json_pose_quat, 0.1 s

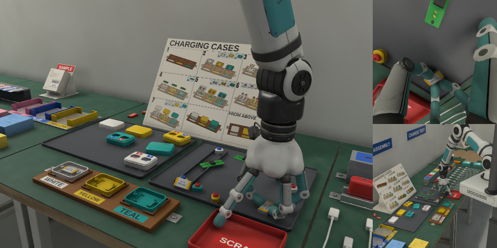R 581 -80 9, 0 0 -100, 17 -99 0, 19, tips 0 -18 133, 108 -35 134, 10 14 132, -9 14 133, -108 -35 133. Base. Camera 136 -395 370, 57 74 -35, 79 -61 2
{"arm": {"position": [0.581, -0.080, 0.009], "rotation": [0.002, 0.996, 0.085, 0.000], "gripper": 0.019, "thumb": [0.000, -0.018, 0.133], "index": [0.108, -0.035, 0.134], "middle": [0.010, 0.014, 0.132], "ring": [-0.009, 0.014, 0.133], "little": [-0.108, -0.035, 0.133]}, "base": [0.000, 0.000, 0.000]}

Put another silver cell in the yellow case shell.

{"arm": {"gripper": 0.004, "thumb": [0.000, -0.015, 0.131], "index": [0.103, -0.033, 0.138], "middle": [0.010, 0.012, 0.131], "ring": [-0.009, 0.012, 0.131], "little": [-0.103, -0.033, 0.137]}}
